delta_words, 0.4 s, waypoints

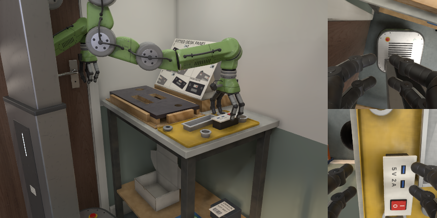R 246 373 1051, 0 100 0, -59 0 81, 78, tips 18 -47 146, 18 47 146, -18 47 146, -18 -47 146. L -375 293 1357, 0 100 0, 74 0 -67, 16, tips 18 16 146, 18 -16 147, -18 -16 147, -18 16 147. Base. Camera 448, 0 32 95, 100 1 0

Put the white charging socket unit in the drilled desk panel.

R right 2 up 9 away 6 tipaway 0 open 1t500500500i500501500m500501500r500499500 L right 0 open 1i500500500m500500500r500500500 B500500500
